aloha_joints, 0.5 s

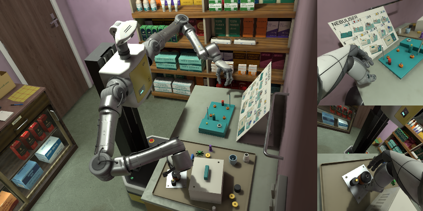R joints 25 73 -23 112 115 -100 -93, 437 -399 67, 0 0 -100, -68 73 0, 51, tips 13 17 134, 26 84 136, 7 85 135, -11 44 71. L joints 26 89 -48 131 58 -26 51, 529 299 108, -1 -38 -93, -94 31 -11, 32, tips 15 -27 134, 25 -74 136, 7 -75 135, -11 -43 71. Torso joints 664. Base. Camera 832 -1061 1168, -39 65 -65, 91 37 -18
[0.458, 1.557, -0.831, 2.292, 1.015, -0.456, 0.892, 0.31, 0.015, -0.027, 0.134, 0.025, -0.074, 0.136, 0.007, -0.075, 0.135, -0.011, -0.043, 0.071, 0.430, 1.271, -0.400, 1.951, 1.999, -1.745, -1.618, 0.50, 0.013, 0.017, 0.134, 0.026, 0.084, 0.136, 0.007, 0.085, 0.135, -0.011, 0.044, 0.071, 0.664, 0.000, 0.000, 0.000]

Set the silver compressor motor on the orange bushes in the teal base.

[0.458, 1.557, -0.831, 2.292, 1.015, -0.456, 0.892, 0.30, 0.015, -0.027, 0.134, 0.026, -0.075, 0.135, 0.007, -0.075, 0.135, -0.011, -0.043, 0.071, 0.416, 1.254, -0.413, 1.945, 1.968, -1.732, -1.632, 0.31, 0.015, 0.030, 0.133, 0.025, 0.073, 0.135, 0.007, 0.074, 0.134, -0.011, 0.044, 0.070, 0.665, 0.000, 0.000, 0.000]
